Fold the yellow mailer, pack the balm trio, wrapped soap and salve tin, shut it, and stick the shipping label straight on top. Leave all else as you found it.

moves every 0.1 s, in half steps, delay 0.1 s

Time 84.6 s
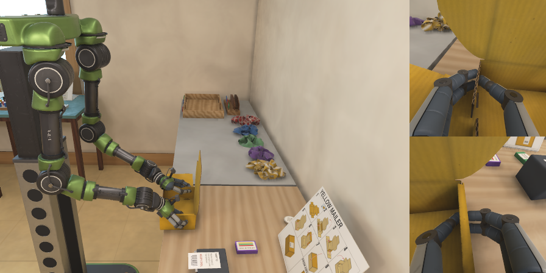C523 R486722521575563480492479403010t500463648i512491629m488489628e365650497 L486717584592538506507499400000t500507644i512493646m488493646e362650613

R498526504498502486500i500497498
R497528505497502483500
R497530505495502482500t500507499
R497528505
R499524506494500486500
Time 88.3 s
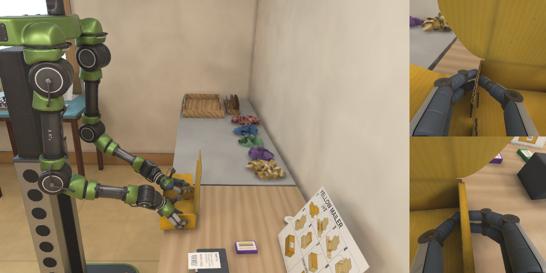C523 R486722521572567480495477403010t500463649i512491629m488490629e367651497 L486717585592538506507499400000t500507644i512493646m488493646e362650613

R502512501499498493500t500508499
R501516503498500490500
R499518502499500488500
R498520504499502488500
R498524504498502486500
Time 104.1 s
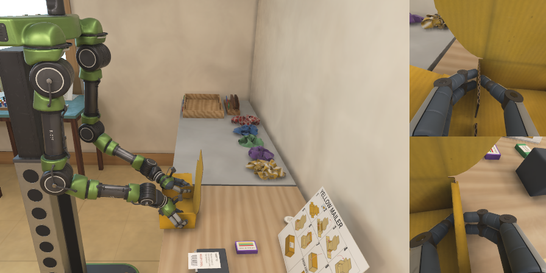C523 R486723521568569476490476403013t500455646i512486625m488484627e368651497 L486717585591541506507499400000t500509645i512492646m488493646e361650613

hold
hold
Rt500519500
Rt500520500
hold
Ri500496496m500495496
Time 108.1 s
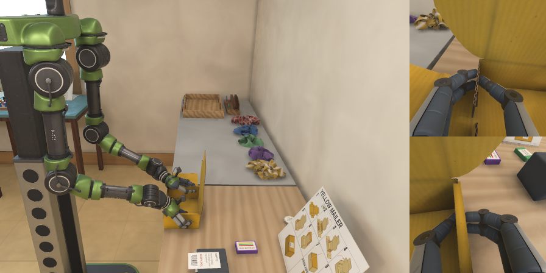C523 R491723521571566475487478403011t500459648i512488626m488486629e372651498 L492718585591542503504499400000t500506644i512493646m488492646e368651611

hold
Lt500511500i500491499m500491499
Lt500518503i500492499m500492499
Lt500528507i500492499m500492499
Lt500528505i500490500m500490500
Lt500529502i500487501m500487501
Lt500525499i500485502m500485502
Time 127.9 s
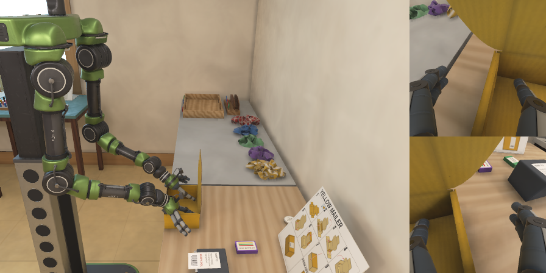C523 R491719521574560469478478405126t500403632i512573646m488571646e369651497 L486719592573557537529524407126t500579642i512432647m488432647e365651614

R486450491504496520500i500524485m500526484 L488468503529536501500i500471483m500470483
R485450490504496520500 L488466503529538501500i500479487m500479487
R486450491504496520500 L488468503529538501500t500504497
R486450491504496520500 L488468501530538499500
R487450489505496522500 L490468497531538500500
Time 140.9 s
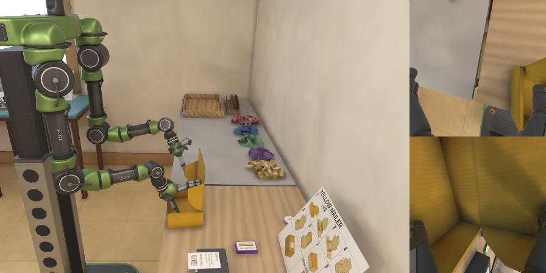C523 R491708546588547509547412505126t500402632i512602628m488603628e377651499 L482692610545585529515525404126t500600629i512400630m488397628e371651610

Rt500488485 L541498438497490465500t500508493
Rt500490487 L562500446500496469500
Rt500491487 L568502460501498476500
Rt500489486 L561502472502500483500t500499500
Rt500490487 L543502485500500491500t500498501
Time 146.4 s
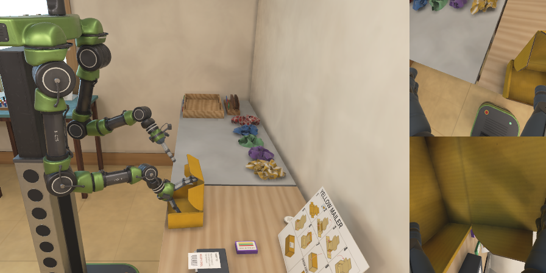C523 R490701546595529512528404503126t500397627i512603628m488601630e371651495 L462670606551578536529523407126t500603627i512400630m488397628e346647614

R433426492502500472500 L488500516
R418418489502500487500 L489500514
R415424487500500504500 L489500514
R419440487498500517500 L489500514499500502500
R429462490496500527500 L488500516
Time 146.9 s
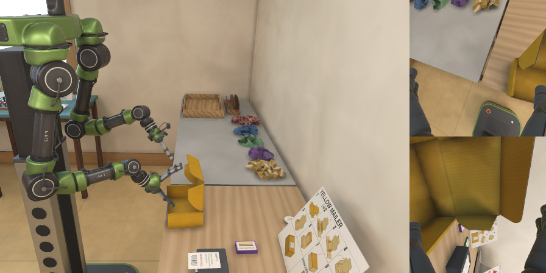C523 R476686544598517513517402502126t500397627i512603628m488601630e359648484 L460670610550578536529524407126t500603627i512400630m488397628e344646613

R437480492496500536500 L489500517
R450492493495500533500 L491500514
hold
L496500503
R496502500
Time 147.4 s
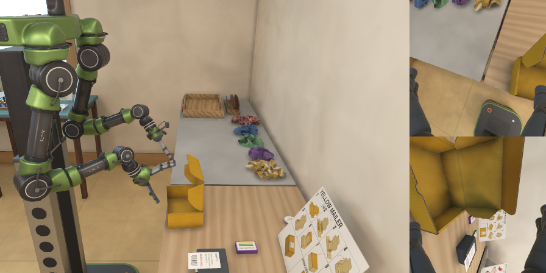C523 R465682542592536512536407505126t500397627i512603628m488601630e355646479 L458670612550579536529524407126t500603627i512400630m488397628e342645611

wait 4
L497500501
hold
hold
hold
R504500491510510507500t500509506i500490506m500490506 L502506510499500502500
R510502480519522511500t500513509i500486509m500487509 L506510519498500504500
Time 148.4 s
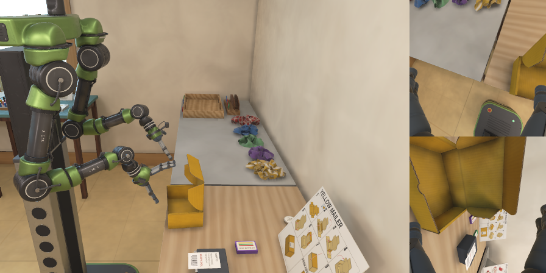C523 R465683542592537512537407505126t500397627i512602628m488601630e355646479 L458670613550579536529524407126t500603627i512400630m488397628e342645611

R511502472526530515500t500512508i500487508m500487508 L511516528497500505500
R511502468528532516500t500511508i500488508m500489507 L512516530
R509502467530534517500t500513509i500488508m500489507 L512518530496500503500
R508502466530534517500t500512508i500488508m500488508 L512518530496502503500
R504502464530534517500t500513506i500488506m500489506 L512518530496502503500
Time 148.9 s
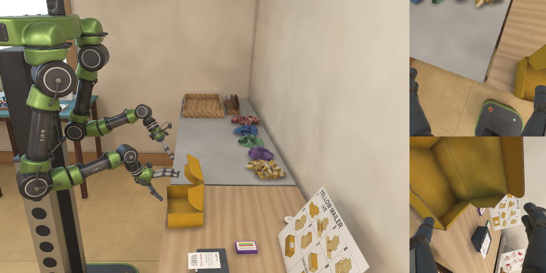C523 R467683536589546500545413478126t500416641i512583641m488583642e354647483 L460674618548581534528523407126t500603627i512400630m488397628e345646608

R505504462530532517500t500513504i500488504m500487504 L512516530496502503500
R506504461530532517500t500511502i500488502m500487502 L510516529496502505500
R509504460528532516500t500513501i500488501m500488501 L509516531496502505500
R513502460528532516500t500512500i500487500m500489500 L511516532495502502500
R519502460530532517500t500511500i500488500m500489500 L509516531495502502500
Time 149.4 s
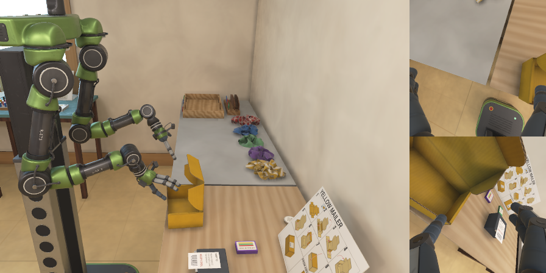C523 R468685528581558491546427450111t500436646i512564647m488563647e353647488 L462678625546583531526520406126t500603627i512400630m488397628e350648605

R526500459531532515500t500511500i500488500m500490500 L509516531495502502500
R531500459530532517500t500503500i500497500m500498500 L508514533495502502500
R536500458530532517500t500513500i500490500m500491500 L508516533495504502500
R540500459531532518500t500500499i500499500m500501500 L508514533495504502500
R541502458531532518500t500511500i500490500m500491500 L507514532495504502500
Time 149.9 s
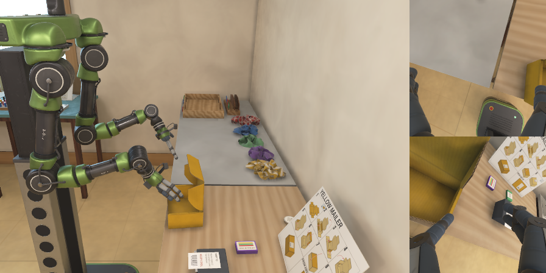C523 R474685519571569487540446426084t500450646i512550647m488552647e357649495 L465681631546585526524517404126t500603627i512400630m488397628e356649603

R539500457530532517500t500497500i500501500m500500499 L504514533495504502500
R533502454530530517500t500498500 L504514533495504502500
R528502451530530517500m500502500 L503514535495504502500
R521504448530532517500m500501500 L504514533495502502500
R515504447530532517500 L504514533495504502500
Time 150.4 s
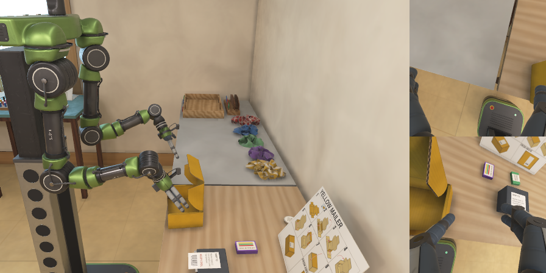C523 R482686510559580490526469409084t500449646i512550647m488550647e368651500 L466684638545587521520513403126t500603627i512400630m488397628e362650603

R511504445530532517500 L504514533493504501500
R506504447529530514500 L502512532
R501504461522522511500 L500508522496502500500
hold
hold
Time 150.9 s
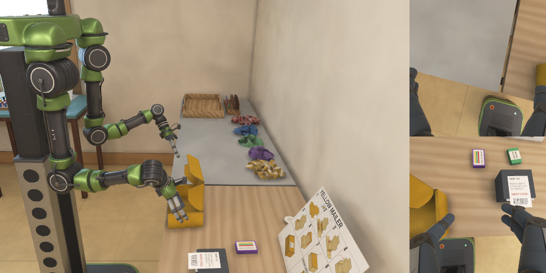C523 R484687500548588495509490401084t500449646i512550647m488550647e374651501 L467687644545588516518509402126t500603627i512400630m488397628e368651605

L497500501
hold
hold
B503498502
B510490507
B521480515
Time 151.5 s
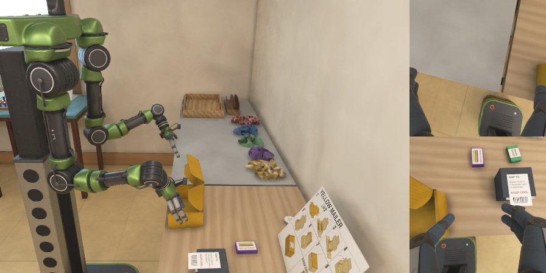C523 R484687499548588496508491401084t500449646i512550647m488550647e375651500 L467687645545588516518509402126t500603627i512400630m488397628e368651605

B531471523
B538464528
B542460531
B544459531
B541462529
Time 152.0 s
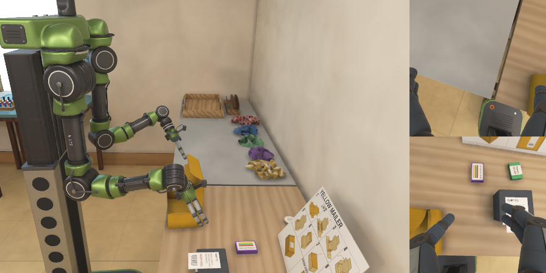C523 R505688495548588500516491402084t500449646i512550647m488550647e397651487 L477687638544588520526509404126t500603627i512400630m488397628e381651591

B534468525
B526476520
B516486512
hold
hold
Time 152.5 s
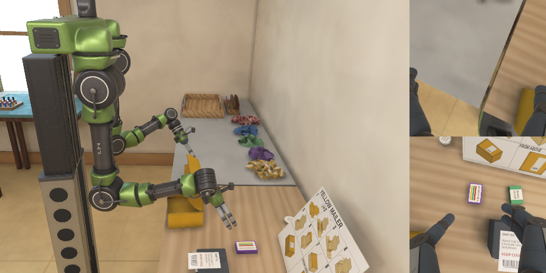C523 R528688493548588504524491403084t500449646i512550647m488550647e419651476 L487687633541588524534509407126t500603627i512400630m488397628e395651578

hold
hold
hold
hold
hold
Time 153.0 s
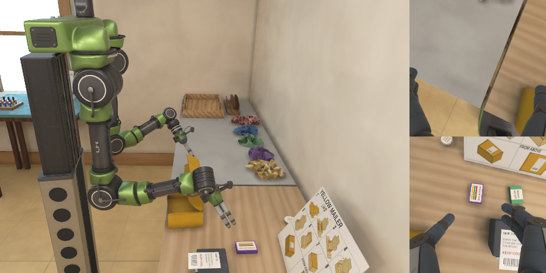C523 R527687494548588504524491403084t500449646i512550647m488550647e420651477 L486687634542588523534509406126t500603627i512400630m488397628e395651579

hold
hold
hold
hold
hold
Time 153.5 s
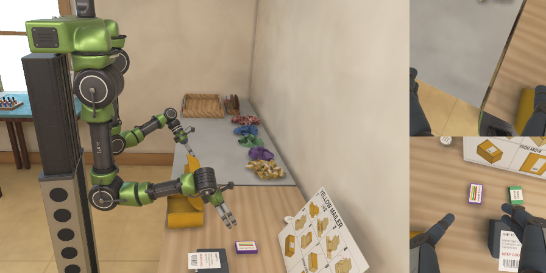C523 R527687494548588504524491403084t500449646i512550647m488550647e420651476 L486687634542588523534509406126t500603627i512400630m488397628e395651579

hold
R518524504501508512500
R538548509504514524500
R556568514504520533500
R563574513505522536500
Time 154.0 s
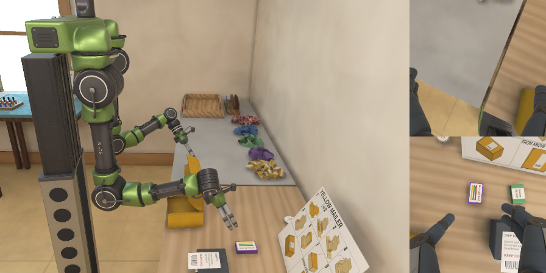C523 R529691494543590503522493403084t500449646i512550647m488550647e424651476 L486687634542588524534509406126t500603627i512400630m488397628e395651579

R560574514505522536500
R554568513506522534500
R536546509504516524500
hold
hold
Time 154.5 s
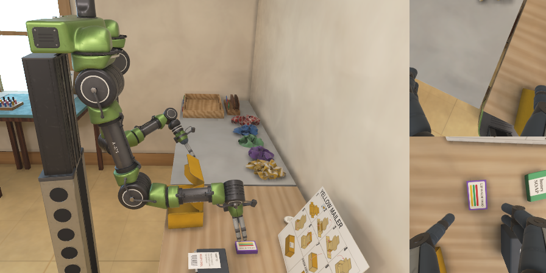C523 R541706497520598501507500400084t500449646i512550647m488550647e445649477 L487687634542588523534509406126t500603627i512400630m488397628e395651579

hold
hold
hold
R507544499t500505500i500495500m500495500
R514584498500502500500
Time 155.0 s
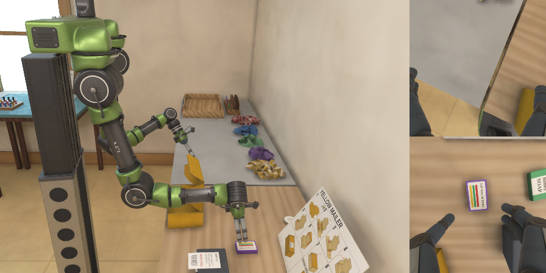C523 R542707497518598501506500400084t500449646i512550647m488550647e446649477 L486687634542588523534509406126t500603627i512400630m488397628e395651579

R514606498i500495500m500495500
R510594498t500501500i500499500m500499500
R504566500t500508500i500494500m500494500
R500540500t500503500i500498500m500497500
Rt500509499i500492500m500492500
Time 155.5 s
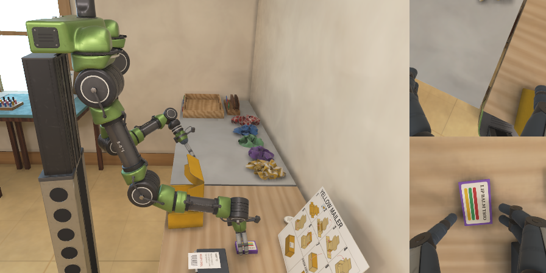C523 R544725497517598501505500400073t500454646i512545647m488545647e452647477 L487687634542588523534509406126t500603627i512400630m488397628e395651579

Rt500499500i500501500m500500501
Rt500498500i500501500m500501500
hold
Rm500503500
R498500499m500502500
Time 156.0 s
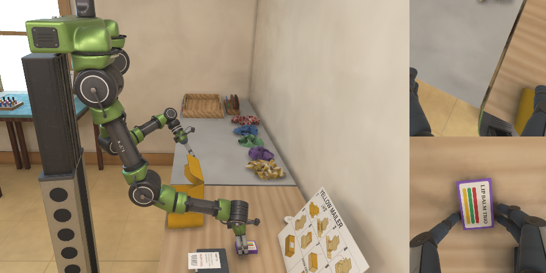C523 R545727497518598501505500400069t500457646i512543647m488542647e453647477 L486687634542588523534509406126t500603627i512400630m488397628e395651579

Rm500502500
hold
R496500498m500502500
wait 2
Rt500505500i500495500m500495500
hold
Rt500505500i500495500
Rt500505500i500495500m500495500
Rt500505500i500495500m500495500
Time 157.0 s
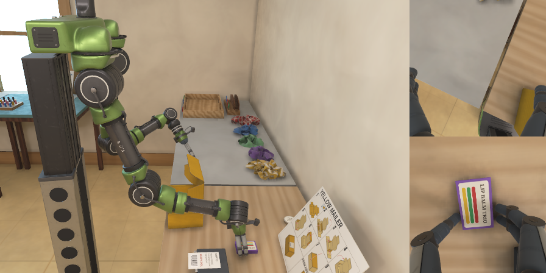C523 R544727497518598501505500400062t500461646i512538647m488540646e453647477 L486687634542588523534509406126t500603627i512400630m488397628e395651579

Rt500505500i500495500m500495500
Rt500505500i500495500m500495500
Rt500500499i500500499m500495500
Rt500499500m500495500
Rm500495500
Rm500495500
Rt500503500i500498501m500498500
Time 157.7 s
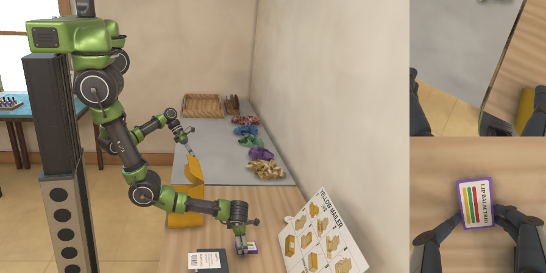C523 R544727497518598501505500400055t500463646i512535646m488535647e453647477 L486687634542588523534509406126t500603627i512400630m488397628e395651579

Rt500510498i500494500m500495499
Rt500516497i500490499m500490499
R498488499t500516496i500489498m500488498
R498468499t500515497i500487498m500486498
R498446499i500486498
R498434499
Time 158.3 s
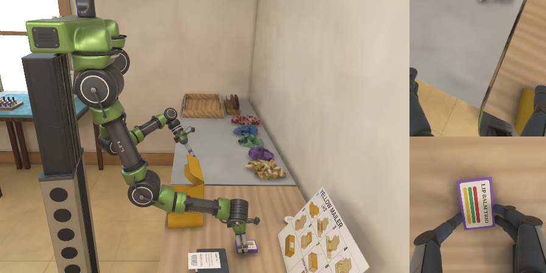C523 R544724497518598501505500400050t500467645i512534647m488535647e452647477 L487687634542588523534509406126t500603627i512400630m488397628e395651579

R498442499
hold
hold
R500496500
hold
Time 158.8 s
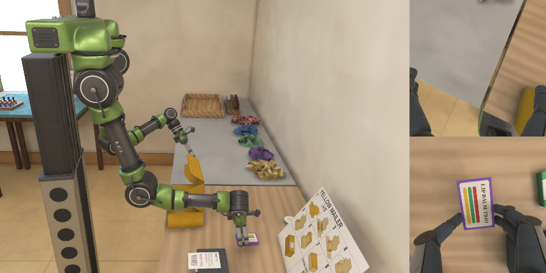C523 R544716497518598501505500400050t500467645i512534647m488534647e450648477 L486687634542588523534509406126t500603627i512400630m488397628e395651579

hold
hold
hold
R452492512499500497500
R408488524499498497500
R371482528502496496500
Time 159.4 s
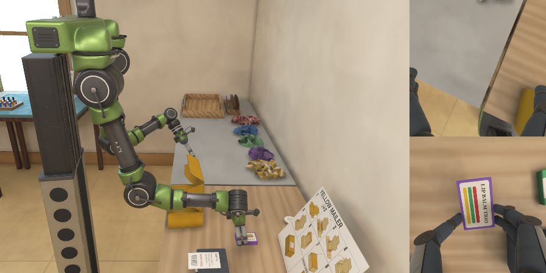C523 R541715498518598501505500400050t500467645i512534647m488534647e448648477 L487687634542588524534509406126t500603627i512400630m488397628e395651579

R361478526503494495500
R357476519504494493500
R357476515502494492500
R359474511500496491500
R359474511500496491500
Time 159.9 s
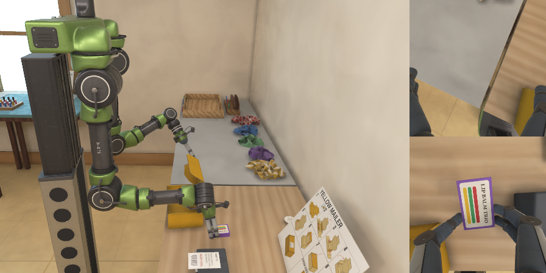C523 R512711503523597503509501400050t500467645i512534647m488534647e418651476 L486687634542588523534509406126t500603627i512400630m488397628e395651579

R359472511498498490500
R358472513497498492500
R358470513499498493500
R362472515501496494500
R377474529503494495500
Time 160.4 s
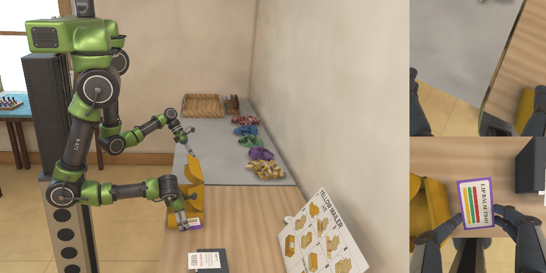C523 R483705506529596502511499401050t500467645i512534647m488534647e388644469 L486687634542588523534509406126t500603627i512400630m488397628e395651579

R399480548504494497500
R430488575
R458494595
R477498616
R481498631
